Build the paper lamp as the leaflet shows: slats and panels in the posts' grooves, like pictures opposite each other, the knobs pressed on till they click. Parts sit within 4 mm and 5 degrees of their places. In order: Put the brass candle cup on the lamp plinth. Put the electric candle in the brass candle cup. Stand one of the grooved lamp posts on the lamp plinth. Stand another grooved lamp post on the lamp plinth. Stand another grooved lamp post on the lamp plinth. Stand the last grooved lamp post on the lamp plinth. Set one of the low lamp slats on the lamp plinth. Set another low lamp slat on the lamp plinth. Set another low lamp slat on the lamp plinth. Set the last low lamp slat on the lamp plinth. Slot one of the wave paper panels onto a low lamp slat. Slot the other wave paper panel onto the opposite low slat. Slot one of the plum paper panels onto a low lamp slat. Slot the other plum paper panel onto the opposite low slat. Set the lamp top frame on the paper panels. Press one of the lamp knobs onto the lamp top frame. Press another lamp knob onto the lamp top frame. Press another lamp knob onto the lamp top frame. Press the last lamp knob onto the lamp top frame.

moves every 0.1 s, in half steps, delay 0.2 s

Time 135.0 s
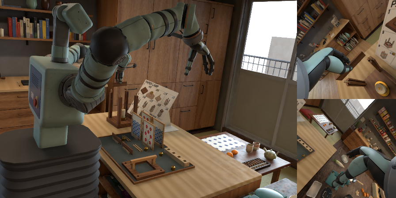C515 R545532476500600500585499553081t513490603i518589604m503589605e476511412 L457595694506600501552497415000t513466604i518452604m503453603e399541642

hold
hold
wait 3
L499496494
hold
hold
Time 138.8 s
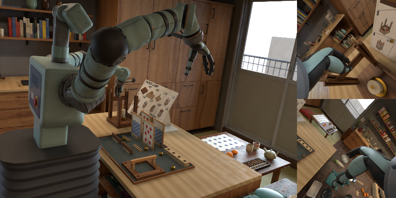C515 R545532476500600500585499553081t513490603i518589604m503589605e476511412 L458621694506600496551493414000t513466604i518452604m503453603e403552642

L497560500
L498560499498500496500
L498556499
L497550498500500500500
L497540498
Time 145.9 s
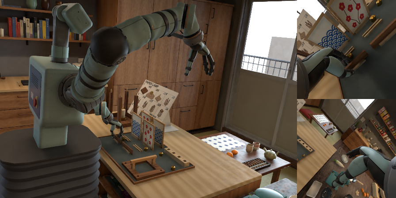C515 R545532476500600500585499553081t513490603i518589604m503589605e477511412 L465655606500600500415500447021t512477605i518444605m503444605e399575640

Lt501494500i500503500m500504499
Lt501494500i500504500m500504499
Lt501493499i500504499m500504499
Lt501493499i500505499m500504499
Lt501494498i499505499m501504499
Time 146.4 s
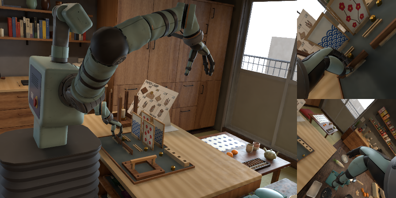C515 R545532476500600500585499553081t513490603i518589604m503589605e477511412 L465655606500600500415500447007t513469605i518449605m503450604e399575640

Lt501492497i499505498m501504498
Lt500491497i499505498
Lt500490496
L498492499
L498474499t500489496
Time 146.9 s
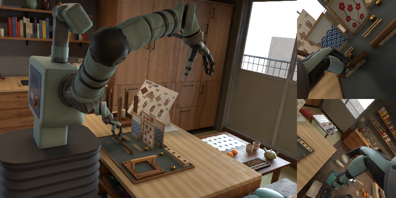C515 R545532476500600500585499553081t513490603i518589604m503589605e477511412 L465655606500600500415500447001t514466604i518453604m504452603e399575640

L500452503500498500500t499489496
L505430514500494500500e497450510
L511414528500486500500e499434512
L517406540498476499500
L520402550498466499500
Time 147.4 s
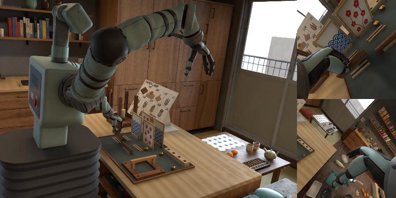C515 R545532476500600500585499553081t513490603i518589604m503589605e477511412 L466643608500600500417501444001t513465604i518452604m504452603e398565642

L519402554497458500500
L518402556497454500500
L515402556498452499500
L513404560498452499500
L509408562500450500500
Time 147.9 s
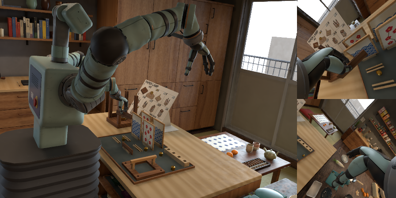C515 R545532476500600500585499553081t513490603i518589604m503589605e477511412 L472620621501600498439499421001t513465604i518452604m504452603e398551643

L508414563500448500500
L506422565500448500500
L502428567500450500500
L500436570500448500500
L498446573500448500500
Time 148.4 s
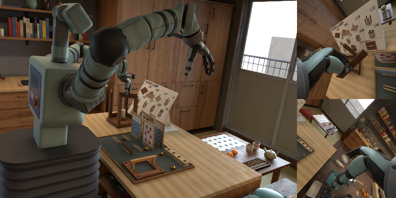C515 R545532476500600500585499553081t513490603i518589604m503589605e477511412 L475596637503600498482498402001t513465604i518452604m504452603e400538641

L492462577501450498500
L490482577503450500500
L489508572502452501500
L489530562503458500500
L492544541503472500500
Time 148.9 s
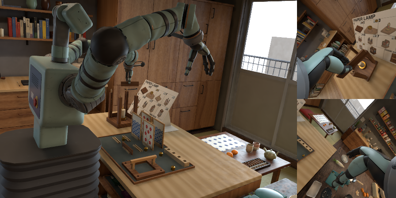C515 R545532476500600500585499553081t513490603i518589604m503589605e476511412 L475584658505600498530497405001t513465604i518452604m504452603e405533639

L494546521501484498500
L494536508501492498500
L496522502
L497512500
L497504500
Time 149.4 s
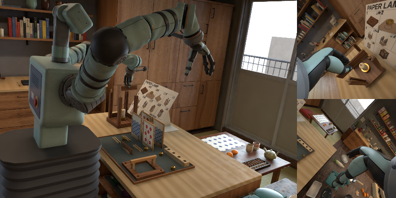C515 R545532476500600500585499553081t513490603i518589604m503589605e476511412 L474595668506600500552497414001t513465604i518452604m504452603e410538639

hold
L498498499
hold
hold
hold
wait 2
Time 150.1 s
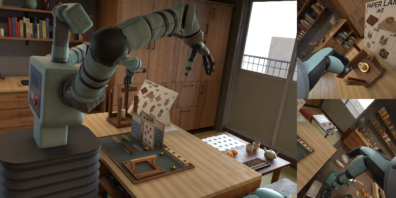C515 R545532476500600500585499553081t513490603i518589604m503589605e476511412 L474597668506600500552497414001t513465604i518452604m504452603e411539639

L496496499
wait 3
L500498497504496505500
L501498496507494510500
L501496496508494509500
L501500496508494509500
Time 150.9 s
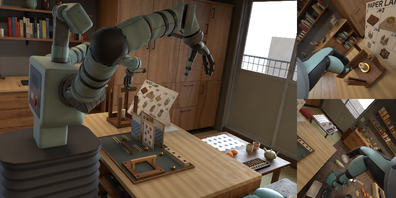C515 R545532476500600500585499553081t513490603i518589604m503589605e476511412 L474597668504600501553499415001t513465604i518452604m504452603e412538639

L500510497
L498520499502498501500
L497524500
L497524500
L497514498
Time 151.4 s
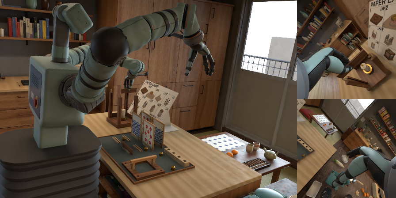C515 R545532476500600500585499553081t513490603i518589604m503589605e476511412 L475599667498600507556507417001t513465604i518452604m504452603e416539637

L498504499
L498500499
hold
hold
hold
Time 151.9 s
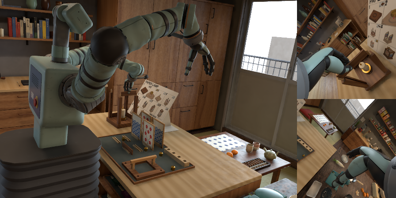C515 R545532476500600500585499553081t513490603i518589604m503589605e476511412 L475603667498600507556507418001t513465604i518452604m504452603e417541637

hold
L497498500
hold
L497502500
L496508499
L496510499
L498512499
L498520499
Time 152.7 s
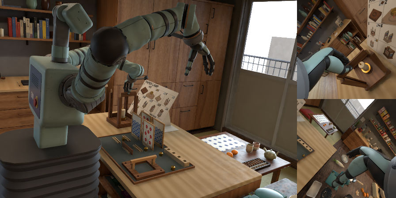C515 R545532476500600500585499553081t513490603i518589604m503589605e476511412 L474605667498600507556507418001t513465604i518452604m504452603e417542637

L497530500
L497544500
L498554499
L498560499
L497560500
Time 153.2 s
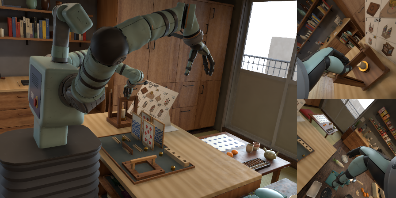C515 R545532476500600500585499553081t513490603i518589604m503589605e476511412 L474616667498600507556507418001t513465604i518452604m504452603e419548637

L497560500
L497560498
L497562498
L498560499
L497554500
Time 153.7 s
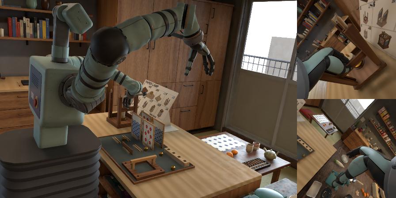C515 R545532476500600500585499553081t513490603i518589604m503589605e476511412 L474632667498600507556507418001t513465604i518452604m504452603e421557636

L497550500
L498542499
L497532498
L497522498
L497516500
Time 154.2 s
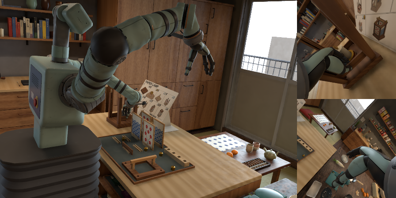C515 R545532476500600500585499553081t513490603i518589604m503589605e476511412 L474647667498600507556507418001t513465604i518452604m504452603e424567634

hold
hold
hold
Lt499497499i500504499m500503499
L498494499t500499500i500501500m500501500
Lt500501500i500499500m500499500
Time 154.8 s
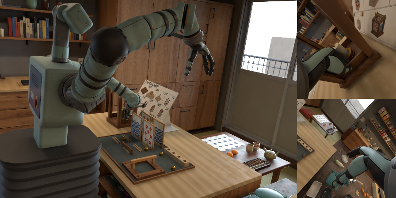C515 R545532476500600500585499553081t513490603i518589604m503589605e476511412 L474650668498600507556507418001t513465604i518452604m504452603e425570633

Li500498500m500498500
Lt500501500i500498500m500498500
L497494500t500502500i500497500m500497500
L497484500t500507500i500494500m500494500
L498470499498502499500t500509500i500494500m500493501
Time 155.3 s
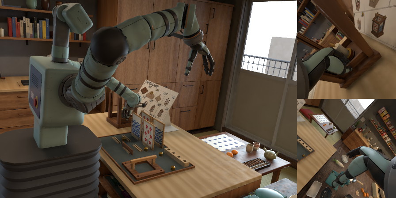C515 R545532476500600500585499553081t513490603i518589604m503589605e476511412 L474650667498600507556507418005t513467604i518450605m504450604e425570633

L499444494498508499500t500508500m500496501
L499418492499516502500m500498501
L504400485498530503500t500503500e466428519
L506396475496544502500m500500501
L511402456496550502500
